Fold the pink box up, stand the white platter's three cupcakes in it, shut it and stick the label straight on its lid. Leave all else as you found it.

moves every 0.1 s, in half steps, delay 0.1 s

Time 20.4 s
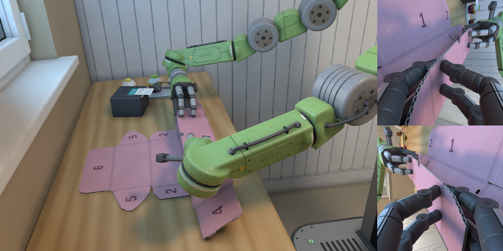C527 R494616485513542410477589538000t518495646i518509647m482509647r482495645e560569530 L500616431495542591514411542000t518506645i518493647m482493647r482506646e573568399

R504502502502500500500
L502498498
R512486503501500508500e522524498 L510484499497500512500
R526458504500500526500 L524456500495500528500
R544438506498500538500 L542436502494500540500
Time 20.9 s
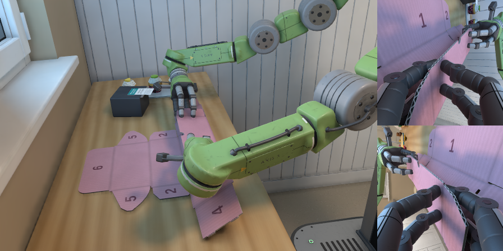C527 R494615485512542410475589538000t518495646i518509647m482509647r482495645e562572529 L500615431493542590516411543000t518506645i518493647m482493647r482506646e576572400

R556432507496500542500 L556432503494500544500i501528482m501531478r501479490
R564440508496498544500 L564440504494500546500
R568450508496498546500m500470480r500514494 L568450504494500548500
R571460511496500546500 L572460505496500548500
R575470509496500544500 L576468505496502546500
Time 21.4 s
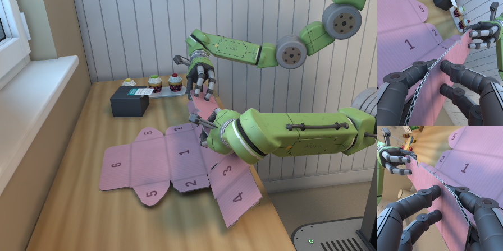C527 R507600486496541409444574536000t518495646i518509647m482509647r482495645e585585528 L513600432477541588547426547000t518506645i518493647m482493647r482507646e598585406

R579480509496498544500 L580478507494502544500
R581488510496498542500 L580490505494500544500
R579502511496498540500 L580502507496500542500
R577512509494498538500e551510489 L576514507496502542500e583528538
R572524509494494538500 L570524504498506540500i501528482m501531478r501480491
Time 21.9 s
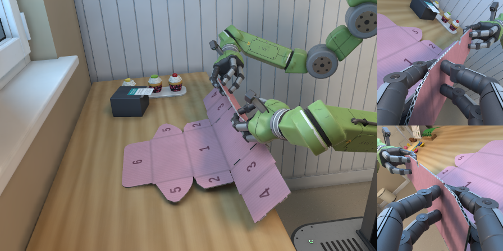C527 R526596488481533407420549533000t518495646i518509647m482509647r482495645e609593524 L532596434463533587571451550000t518506645i518493647m482493647r482507646e622593415

R564534508493494537500 L564534504500508538500
R554544507491490533500 L552542503501510536500
R542550506491486531500t500517492i500472482m500470479 L540550502501514536500i501529482r501479491
R526554504493484531500 L526556500501516534500
R512556503493484530500 L514558499501516530500
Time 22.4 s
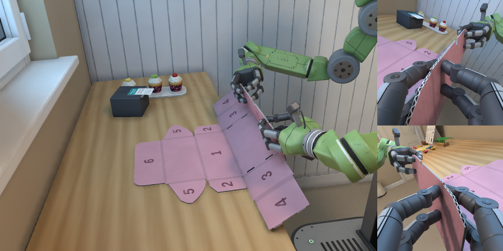C527 R541605490480519404406524524000t518495646i518509647m482508647r482495645e624596519 L546605435461520590587477543000t518506645i518493647m482494647r482507646e635597422

R500554502496484524500 L500556498500516526500
R492550501496486520500 L492552497500514522500
R492538501499490516500 L490538497499510516500
L496518498
R502502500502498502500
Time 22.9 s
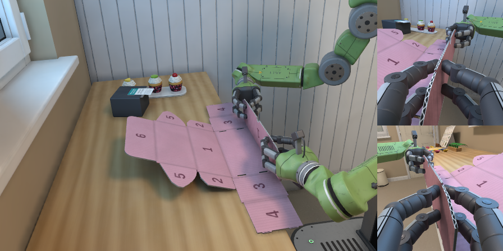C527 R541618490490511401401504511000t518495647i518508646m482508646r482494645e617598522 L547618435469511595595496531000t518507646i518494647m482494646r482507647e629599418

L504500498498500502500
hold
Lt499487494i501527482m501530479r501479490
R500500502 Lt500493497i501515492m501516491r501489495
Lt501500500i500501500m500500501r500499500
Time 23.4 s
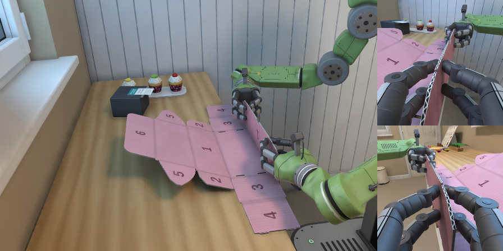C527 R541618490491511401400502509000t518495647i518508646m482507646r482494645e617598522 L546618435470511595595497530000t518507646i518494646m482494646r482508647e629599418

Lt500501500i500499500m500499500r500501500
Lt500502500i500499500m500498500r500501500
L504500500t500502500i500499499m500498499r500502500
Lt500503500i500498499m500498499r500502500
Lt500509500i500490499m500490499r500509500
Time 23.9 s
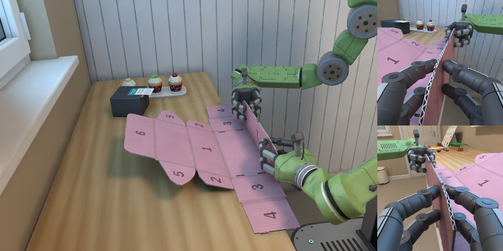C527 R541619490491511401400503510000t518495647i518508646m482507646r482494646e616598522 L547618435470512595595497531003t519510646i518491647m482491647r482510647e629599418

Lt500514501i500482499m500485500r500514500
Ri500472482m500471481r500516493 Lt500511500i500485499
Li500492500
Lt500502500
Lm500499500
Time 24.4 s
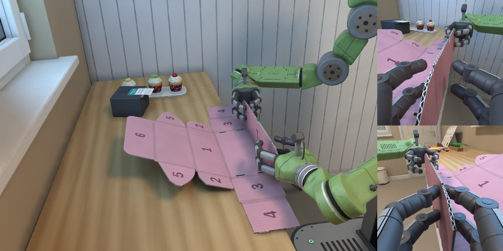C527 R541619490491511401400503510000t519495647i518508646m482507646r482494646e616598522 L547618435470512595595498531032t519523646i518475646m482476647r482524647e629599418

L502500496
L503500490
L506500482
L506498476500498500500
L508498461
L510500439
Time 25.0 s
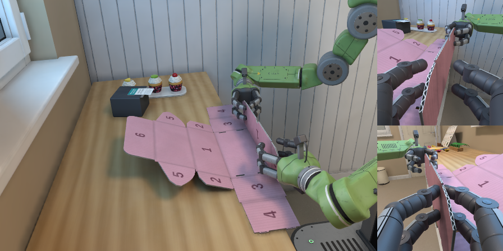C527 R541619490491511401400503510000t519495647i518508646m482507646r482494646e616598522 L547618432469512594595498531033t519524647i518476646m482476647r482524647e628599417

L507498420500500498500
L500498412501498494500
L479500424502494478500
L446500449506486454500
L420496471508480438500
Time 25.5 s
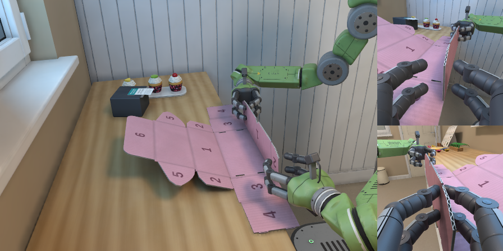C527 R541619490491511401401503510000t519495647i518508646m482507646r482494646e616598522 L547619413468513594594491533032t519524647i518476646m482476647r482524647e621596408

L409498482508478432500
L407498485508476430500
L407498485506476430500
L409498486506476432500
L407498485506474432500
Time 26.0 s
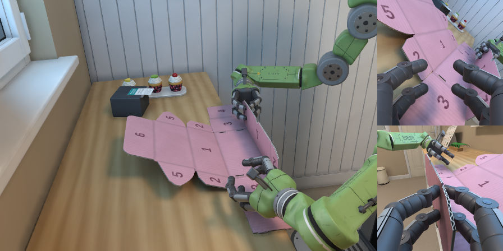C527 R541619490491511401401503510000t519495647i518508646m482507646r482494646e617598522 L524619407463526589565439545032t519524647i518476646m482476647r482524647e607591399

L408506493506478440500
L413518506504484458500
L437522512500490476500
L469514509
hold
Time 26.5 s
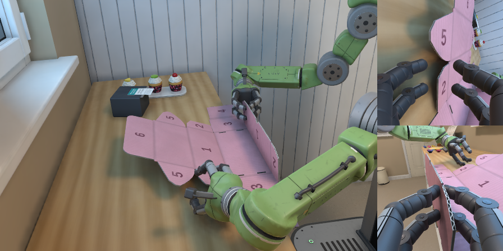C527 R541619490491511401401503510000t519495647i518508646m482507646r482494646e617598522 L502622406464538585526416548032t519524647i518476646m482476647r482524647e588580392

hold
hold
hold
L492502525502502498500t500497500i500502500m500503500r500496499
L485506549504502496500t500495500i500504500m500505500r500494499
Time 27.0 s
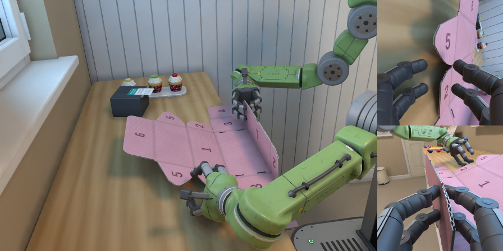C527 R541618490491511401400503510000t519495647i518508646m482507646r482494646e617598522 L501623406464539585525416549032t519524647i518476646m482476647r482524647e588580392

L486506561504502498500t500495500i500504500m500505500r500494500
L492502562502502502500t500495500i500504500m500505500r500495500
L496496564501502506500t500495500i500504500m500505500r500496500
L499494558501502508500t500495500i500504500m500505500r500495500
L501496536t500495500i500504500m500505500r500495500
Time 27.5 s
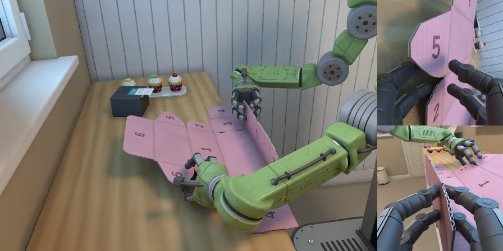C527 R541619490491511401400503510000t519495647i518508646m482507646r482494646e617598522 L498624422465536586527415546019t519516647i518481646m482483647r482517646e588583400

L501496514502500502500t500495500i500504500m500505500r500495500
L502498502t500495500i500504500m500506500r500495500
L504500500502500502500t500495500i500504500m500500499r500495500
L506492501501500510500t500495500i500504500m500499499r500495500
L510484501502502520500t500495500i500504500r500495500
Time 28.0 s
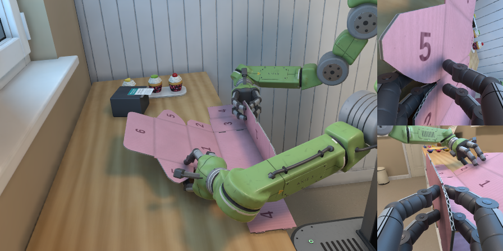C527 R541619490491511401401503510000t519495647i518508646m482507646r482494646e617598522 L498623425465535587528416545008t519509647i518486646m482488647r482511647e589583401

L516478501503504530500t500496500i500502500m500499500r500495500
L520476502503504536500t500496498i500507497m500508498r500494497
L524474502502506542500t500490494i500517492m500518493r500485492
R502498500502500502500 L528472503504508547500t500485490i500526486m500526487r500478486
L532474501504508549500m500523488
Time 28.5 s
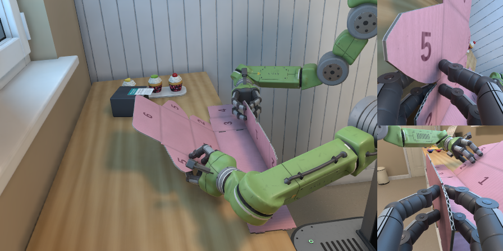C527 R541619490491511401400503510000t519495647i518508646m482507646r482494646e617598522 L501618426460523589552426543000t519504646i518488646m482489646r482505646e595587403

R504500500500502502500 L536476503503508551500t500487492
L538478506501510552500
R504498498500502502500 L538482506499512552500
R504498498500504502500 L536486505499514550500
R506498497500506502500 L531488507500514546500
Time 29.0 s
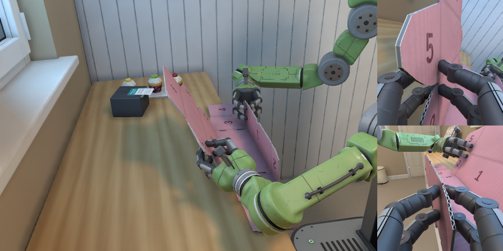C527 R541619490490511401401501510000t519495647i518508646m482507646r482494646e617598522 L510611426461504592582456537000t519503644i518489645m482490645r482504645e601591404

R508498497500508502500 L527492509500516544500
R511498495500510502500 L521496510498516540500
R511498493500510502500 L515498509499516532500
R511498493500510502500 L509500509498516526500
R511498495500510502500 L503500508499514516500
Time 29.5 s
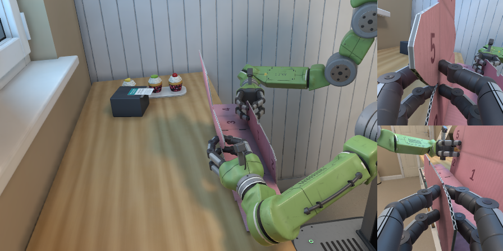C527 R543619489483511402401500517000t519495647i518508646m482507646r482493646e623598520 L516609428474491596596490525000t519503645i518490645m482491645r482504645e597590402

R509498495500508500500 L497500508499510506500
R507498495500506500500i500471481m500473482r500518492 L495500506498506500500
R504498496500506502500 L495500506498504498500
hold
R502498498
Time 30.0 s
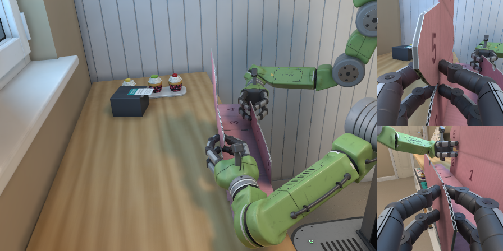C527 R545619489477511403403500523000t519495647i518508646m482507646r482493646e628598517 L516609428482490598598497518000t519503645i518490645m482491645r482504645e591586399

R502498498500500500500
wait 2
Rt500513494i500479489m500480489r500513495
Rt500504498i500492496m500492496r500505498
Rt500499500i500501500m500501500r500499500
Rt500498500i500501500m500501500
Rt500498500i500501499m500501499r500498500
Rt500498500i500501499m500501499r500498500
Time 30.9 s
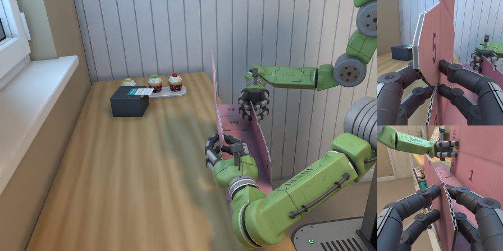C527 R545619488477511403403500523001t519493647i518511647m482509647r482492646e628598517 L516609429482490598598497517000t519503645i518490645m482491645r482504645e591586399

Rt500493500i500505500m500505500r500494500
Rt500491499i500511500m500513500r500488500
Rt500484499i500515501m500517501r500484501 Lt500488494i500523489
Rt500479498i500518500m500519500r500481501
Rt500477499i500519500m500519500r500481500
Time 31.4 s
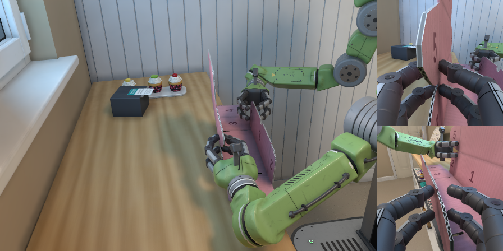C527 R545619488477511403403500523020t519483646i518519646m482519646r482482646e628598517 L516609429482490598598496517000t519503645i518490645m482491645r482505645e591586399

Rt500481500i500519500m500519500r500480500 Lt500484491i500527486m500525486r500474484
R501500506t500484501i500520500m500519500r500480500 L502500500t499478485i500535477m500533478r500466475
R503500516t500485501i500520500m500519500r500480500 L502502500t499477485i500536476m500534477r500465474
R501500536508500499500t500485501i500520500m500519500r500481500 L502504500
R501500552516500496500t500483501i500518500m500518500r500482500 Lr500465474
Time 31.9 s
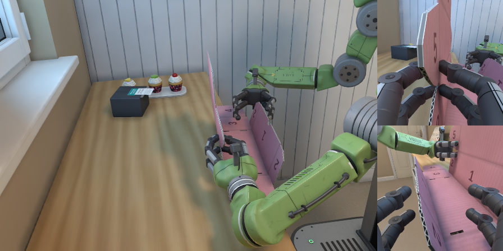C527 R545619490477511403403500523077t519453646i518547647m482547647r482453647e628598517 L516609429482490598598496517000t518503645i518490645m482492644r482505645e590586399

R500500568525500494500t500482500i500514500m500515500r500485500 L504504502t500478485
R497502572529498493500t500485500i500512500m500513500r500487500 L504504502
R482504561535490493500i500510499m500509500r500491500
R464510543539482494500m500507499r500493499
R448514517543474494500t500497500m500504500r500496500
